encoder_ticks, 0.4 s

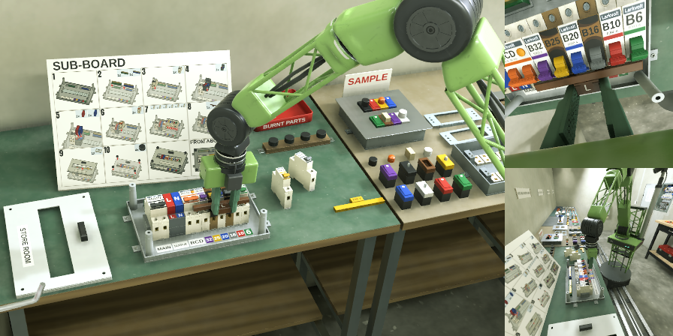R joints -10 38 100 3 39 46, 861 152 65, 5 5 -100, -62 -78 -6, 29. Torso joints 566. Base. Camera 176 1213 1165, 40 -68 -61, -84 -54 5
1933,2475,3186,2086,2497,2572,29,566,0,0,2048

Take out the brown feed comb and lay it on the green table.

1932,2470,3180,2083,2510,2576,14,566,0,0,2048
